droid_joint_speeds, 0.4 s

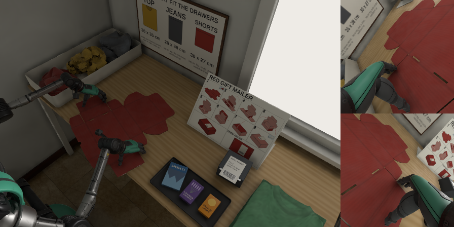R joints 25 20 -26 97 9 -79 30, 536 -168 798, -8 -4 -100, 100 -6 -8, 96, tips 15 -12 123, 21 106 124, 4 109 125, -13 107 122, -28 104 102. L joints 47 24 -28 62 42 -62 -17, 641 239 799, -5 9 -100, -90 44 8, 96, tips 15 12 123, 21 -105 124, 4 -108 125, -13 -107 122, -28 -104 102. Torso joints 272. Base. Camera 171 -729 1854, 50 43 -76, 66 -75 1

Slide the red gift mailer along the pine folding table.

[-0.06, 0.13, 0.06, 0.06, 0.20, 0.09, -0.22, 0.00, 0.000, 0.000, 0.000, 0.000, 0.000, 0.000, -0.001, -0.006, 0.002, 0.000, 0.000, 0.000, 0.000, 0.000, 0.000, -0.37, 0.18, 0.04, 0.66, -0.22, -0.15, 0.54, 0.00, 0.000, 0.000, 0.000, 0.000, 0.000, 0.000, 0.000, 0.003, 0.001, 0.000, 0.000, 0.000, 0.000, 0.000, 0.000, 0.000, 0.000, 0.000, 0.000]
